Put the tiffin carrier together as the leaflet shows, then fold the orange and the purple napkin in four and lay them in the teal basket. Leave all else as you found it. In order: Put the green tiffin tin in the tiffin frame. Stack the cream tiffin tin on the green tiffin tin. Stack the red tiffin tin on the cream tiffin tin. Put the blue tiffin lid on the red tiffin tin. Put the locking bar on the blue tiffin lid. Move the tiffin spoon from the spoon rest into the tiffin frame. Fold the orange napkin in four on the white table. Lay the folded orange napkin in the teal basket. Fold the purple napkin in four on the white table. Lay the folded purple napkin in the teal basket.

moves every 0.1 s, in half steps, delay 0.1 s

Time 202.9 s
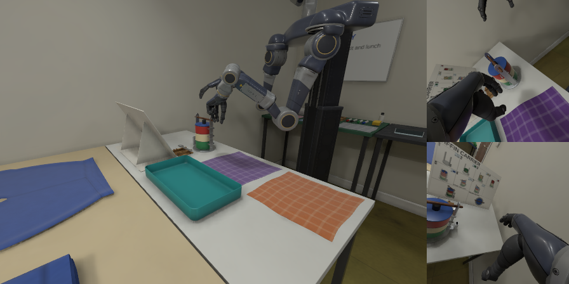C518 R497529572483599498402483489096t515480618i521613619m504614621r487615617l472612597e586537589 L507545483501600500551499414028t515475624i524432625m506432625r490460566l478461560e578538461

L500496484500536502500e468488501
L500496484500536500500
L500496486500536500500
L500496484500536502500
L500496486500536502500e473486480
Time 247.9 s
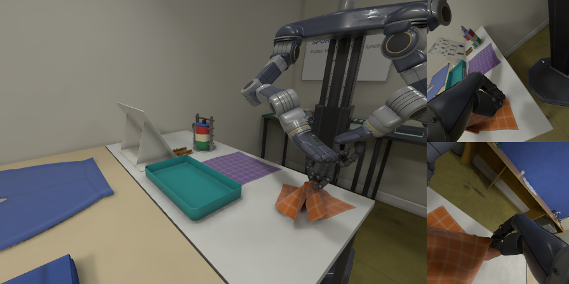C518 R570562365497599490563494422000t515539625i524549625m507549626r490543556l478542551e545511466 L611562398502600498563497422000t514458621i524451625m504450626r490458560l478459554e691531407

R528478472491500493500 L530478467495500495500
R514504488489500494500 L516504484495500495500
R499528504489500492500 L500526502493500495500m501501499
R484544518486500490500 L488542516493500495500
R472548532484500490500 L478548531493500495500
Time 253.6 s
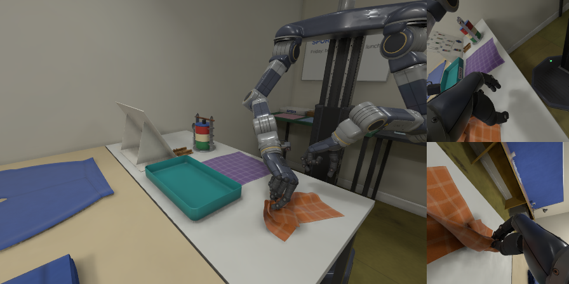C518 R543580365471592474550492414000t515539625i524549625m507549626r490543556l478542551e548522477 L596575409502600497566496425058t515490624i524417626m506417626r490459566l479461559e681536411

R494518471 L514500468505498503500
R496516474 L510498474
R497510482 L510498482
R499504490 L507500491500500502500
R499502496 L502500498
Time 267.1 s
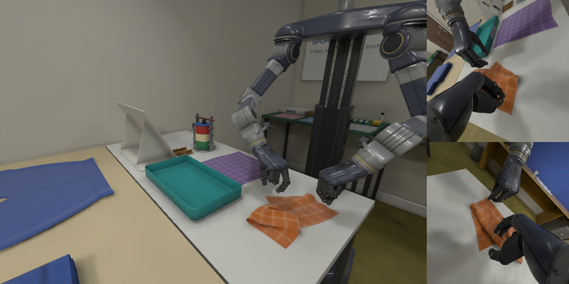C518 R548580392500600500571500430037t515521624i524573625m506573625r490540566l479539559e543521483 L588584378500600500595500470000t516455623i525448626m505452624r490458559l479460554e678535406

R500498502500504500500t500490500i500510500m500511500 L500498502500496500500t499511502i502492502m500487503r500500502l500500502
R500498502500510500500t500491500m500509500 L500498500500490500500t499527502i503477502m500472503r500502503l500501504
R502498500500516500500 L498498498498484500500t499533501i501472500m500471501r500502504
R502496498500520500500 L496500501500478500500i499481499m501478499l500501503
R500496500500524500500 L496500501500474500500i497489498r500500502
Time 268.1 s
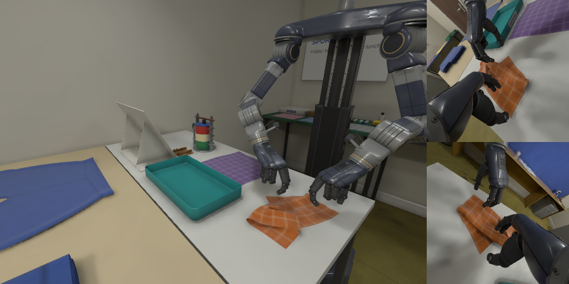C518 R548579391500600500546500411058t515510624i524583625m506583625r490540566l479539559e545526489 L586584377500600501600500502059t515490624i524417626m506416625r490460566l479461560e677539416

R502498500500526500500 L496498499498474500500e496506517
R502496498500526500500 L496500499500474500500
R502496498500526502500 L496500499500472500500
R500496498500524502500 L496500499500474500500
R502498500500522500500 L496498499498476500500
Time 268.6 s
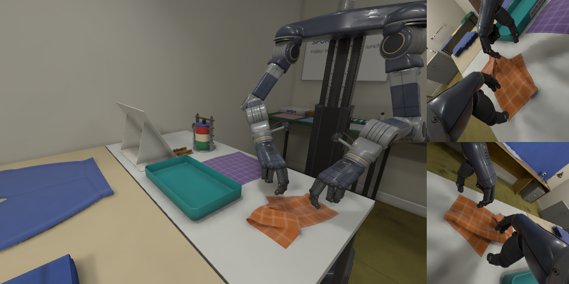C518 R548578390500600500522500403058t515510624i524583625m506583625r490540566l479539559e548529492 L585584376500600501596500529058t515490624i523417625m507417625r490460566l479461560e675541422

R502498500500520500500e505502503 L496498499498478500500
R502498500500514500500 L498498500500484500500
R500498500500508500500 L498500500500490500500
R502500502500504500500 L500500500
hold
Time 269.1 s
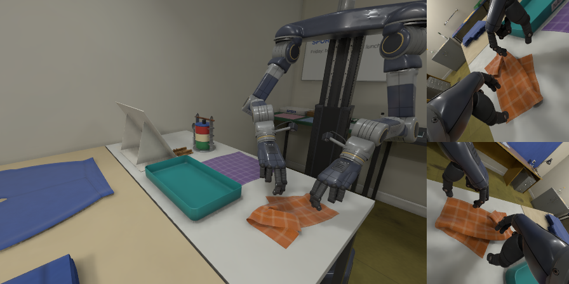C518 R548578389500600500507500400058t515510624i524583625m506583625r490540566l479539559e550530493 L583584375500600500589500545058t515490624i523417625m507417625r490460566l479461560e673541425

R500498502
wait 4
R500500502
hold
hold
L502504502
L502510502
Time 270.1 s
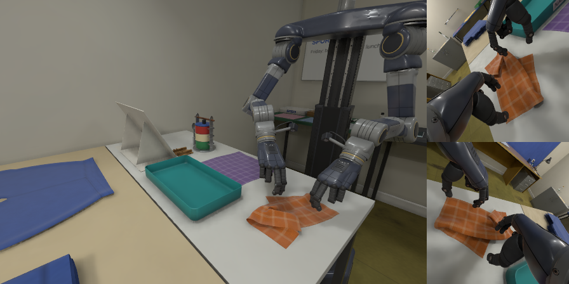C518 R548578390500600500506500400058t515510624i524583625m506583625r490540566l479539559e550530493 L583584375500600500589500545058t515490624i523417625m507417625r490460566l479461560e673541426

L500518502
L500522502
L502524502
L502520502
L502514502
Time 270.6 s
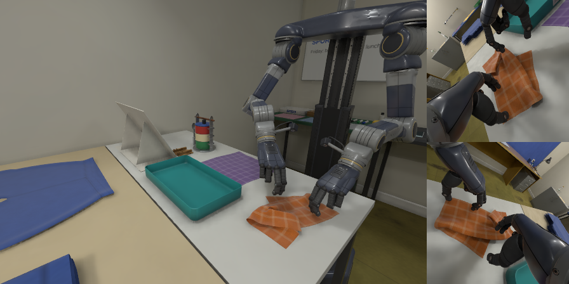C518 R548578390500600500506500400058t515510624i524583625m506583625r490540566l479539559e550530493 L583589375500600500589500545058t515490624i523417625m507417625r490460566l479461560e673542427

L500508502
L500504502
hold
hold
L502502502t500494500i500505500m500505500
R500498502 L502506502
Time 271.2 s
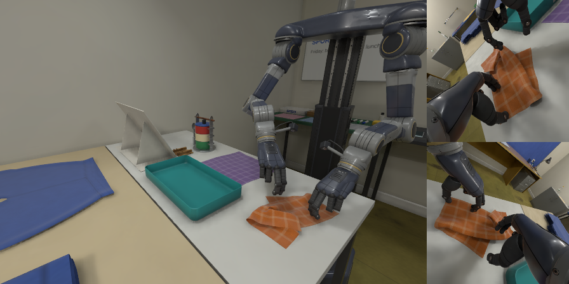C518 R548578390500600500506500400058t515510624i524583625m506583625r490540566l479539559e550530493 L583591375500600500589500545057t515490624i523417625m507417625r490460566l479461560e673542427

Li500505500
Lt500495500i500505500m500504500
L500508502m500504500
Lt500496500i500504500m500504500
Lt501495500i500504500m500504500
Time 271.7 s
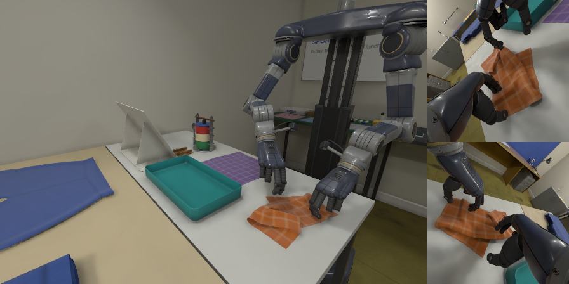C518 R548578390500600500506500400058t515510624i524583625m506583625r490540566l479539559e550530493 L583591375500600500589500545046t514486624i523424625m507425625r490460566l479461560e673541427

Li500504500m500504500
Lt501495500i500504500m500504500
L503508504t501495500i500504500m500504500
Li500504500m500504500
Lt500499500i500504500m500504500
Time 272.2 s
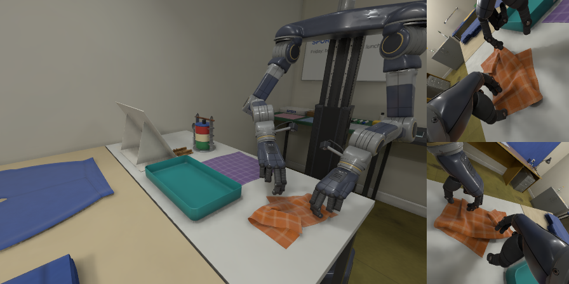C518 R548578390500600500506500400058t515510624i524583625m506583625r490540566l479539559e550530493 L583591375500600500589500545038t515484624i524430625m507431625r490460566l479461560e673542427

Li500504500m500504500
Li500504500m500504500
L502506502i500504500m500504500
Li500504500m500504500
L502508502i500504500m500504500
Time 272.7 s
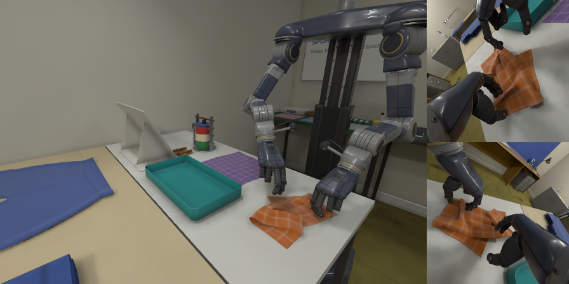C518 R548578390500600500506500400058t515510624i524583625m506583625r490540566l479539559e550530493 L583591375500600500589500545032t514484624i524436625m507437625r490460566l479461560e673542427

Li500504500m500504500
Li500504500m500504500
Li500504500m500504500
Li500504500m500504500
Li500503500m500504500
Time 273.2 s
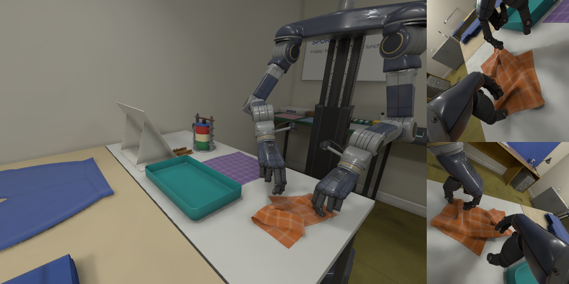C518 R548578390500600500506500400058t515510624i524583625m506583625r490540566l479539559e550530493 L583591375500600500589500545026t515484624i523442625m507444625r490460566l479461560e673541426

Li500503500m500504500
Li500503500m500504500
Li500503500m500504500
Li500503500m500504500
Li500503501m500504501
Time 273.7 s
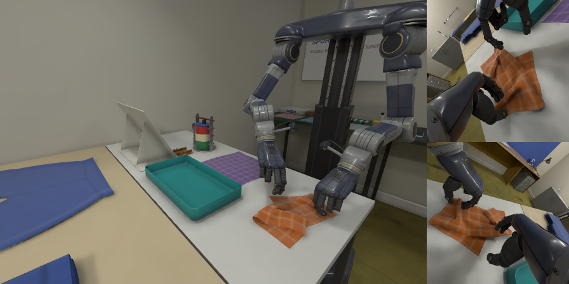C518 R548578390500600500506500400058t515510624i524583625m506583625r490540566l479539559e550530493 L583592375500600500589500545020t515484624i523448625m507450625r490460566l479461560e673541426

Li500503500
Li501504499
Lt502478496i499506497m499506496r500500499l500500499
Lt504461489i496513494m498513492r500500497l501500497
Lt506451480i494517491m496518487
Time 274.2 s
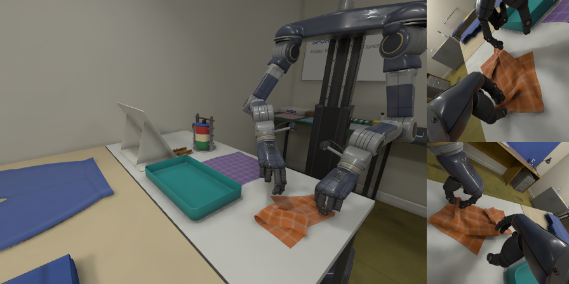C518 R548578390500600500506500400058t515510624i524583625m506583625r490540566l479539559e550530493 L583592375500600500589500545003t515474623i523455623m506457623r490460565l479461559e673541426

Lt506459481i495518491r500500497l501499497
Li495518490m498514490r500500497
Lt506460480l500500498
Lt506459479r499500497l500500498
Ll500500498
Lr500499497l500499498
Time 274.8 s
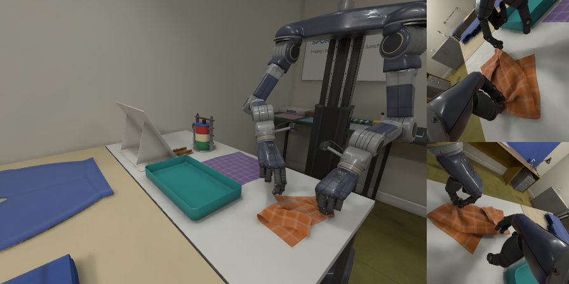C518 R548578390500600500506500400058t515510624i524583625m506583625r490540566l479539559e550530493 L583592375500600500589500545000t515468623i522457623m505459622r490460560l479460554e673542427

L500496502l500499498
L500492502r500499498
L500484502r499499499l500499499
L503470504l500499499
L503466504r500499499
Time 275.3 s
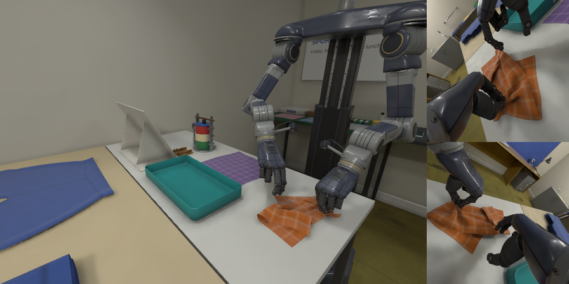C518 R548578390500600500506500400058t515510624i524583625m506583625r490540566l479539559e550530493 L583590375500600500589500545000t515466623i522456623m505459622r490459557l478459552e673542427

L503474504t506461479r500498499
L502484502
hold
hold
L500498502
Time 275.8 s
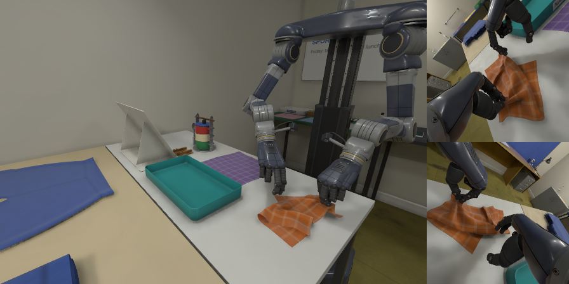C518 R548578390500600500506500400058t515510624i524583625m506583625r490540566l479539559e550530493 L583584375500600500589500545000t515466623i523456623m505459622r490457556l478458551e673542426

hold
R505500505
R510504513502502500500
R520510523504504501500
R529514534508504501500
R536518541510504501500
